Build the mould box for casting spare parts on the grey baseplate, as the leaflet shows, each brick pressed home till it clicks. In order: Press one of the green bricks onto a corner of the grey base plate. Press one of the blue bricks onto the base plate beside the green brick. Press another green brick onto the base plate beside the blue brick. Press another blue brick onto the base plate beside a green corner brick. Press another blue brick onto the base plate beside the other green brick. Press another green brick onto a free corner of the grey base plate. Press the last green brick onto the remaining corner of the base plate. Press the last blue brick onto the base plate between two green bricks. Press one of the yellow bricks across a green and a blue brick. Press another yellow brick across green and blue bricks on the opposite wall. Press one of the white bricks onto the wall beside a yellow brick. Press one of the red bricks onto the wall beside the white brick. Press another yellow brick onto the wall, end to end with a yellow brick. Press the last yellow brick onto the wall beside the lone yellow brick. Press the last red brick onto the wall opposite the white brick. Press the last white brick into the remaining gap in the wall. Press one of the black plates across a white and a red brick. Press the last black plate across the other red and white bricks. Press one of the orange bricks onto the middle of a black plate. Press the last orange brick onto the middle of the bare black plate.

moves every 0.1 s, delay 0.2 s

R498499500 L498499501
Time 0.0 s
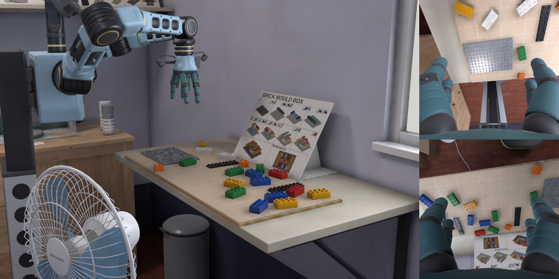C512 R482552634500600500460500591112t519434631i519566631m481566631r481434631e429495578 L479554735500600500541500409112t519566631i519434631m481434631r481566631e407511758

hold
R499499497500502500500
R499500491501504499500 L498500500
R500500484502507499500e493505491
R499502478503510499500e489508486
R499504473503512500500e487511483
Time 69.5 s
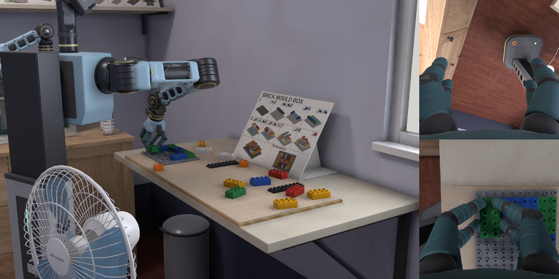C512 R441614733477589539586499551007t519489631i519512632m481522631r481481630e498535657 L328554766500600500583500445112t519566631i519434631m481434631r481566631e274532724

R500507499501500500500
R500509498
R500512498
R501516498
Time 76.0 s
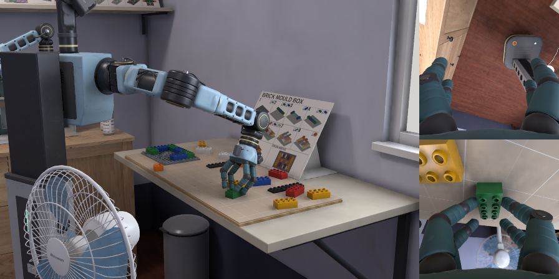C512 R521618602469589467573500432028t519479632i519523632m481523631r481477631e482539579 L329554766500600500583500445112t519566631i519434631m481434631r481566631e275533724

Rm500495500r500505500
Rm500495500r500505500
Ri500499500m500495500r500505500
Rm500495500r500505500
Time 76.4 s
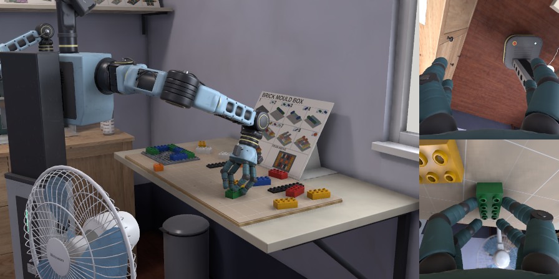C512 R521618602469589467573500432029t519478631i519524631m481517631r481483631e482539579 L329554766500600500583500445112t519566631i519434631m481434631r481566631e275533724

Rm500495500r500505500
Ri500499500m500495500r500505500
Rm500495500r500505500
Rt500504499i500493498m500494497r500507497
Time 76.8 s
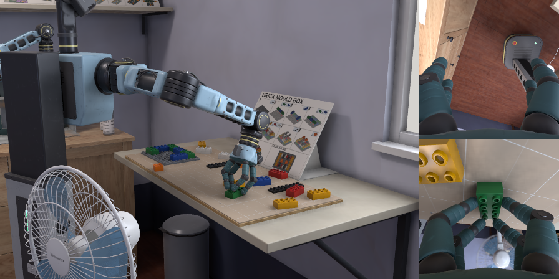C512 R521618602469589467573500432030t519478631i519524631m481512631r481488631e482539579 L329554766500600500583500445112t519566631i519434631m481434631r481566631e275533724

Rt500514495i500477492m500479489r500521489
Rt500523490i500465483m500467478r500533478
Rt500526488i500462479m500463474r500537474
Rt500525489
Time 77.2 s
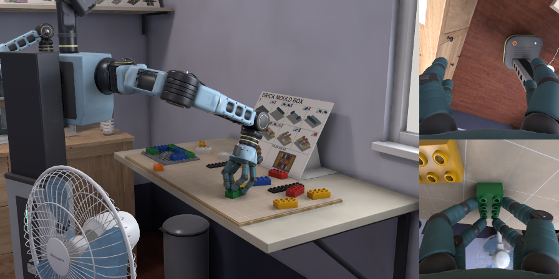C512 R521618602469589467573500432026t519480630i519522631m481512631r481489632e482539579 L329554766500600500583500445112t519566631i519434631m481434631r481566631e275533724

Rt500524489
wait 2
R498490501500498500500
R496481505500495500500e494502495
R487473519500490500500e493502494
